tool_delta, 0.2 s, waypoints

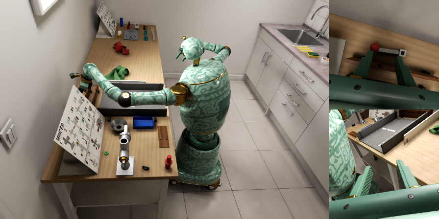R 195 838 1638, -51 34 -79, -84 0 55, 50. L -480 894 1153, -45 89 -1, -12 -5 99, 44. Base. Camera 1811, 5 65 76, 100 -8 0

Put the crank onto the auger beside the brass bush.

R500500500 L508485524506499496500 B500500500
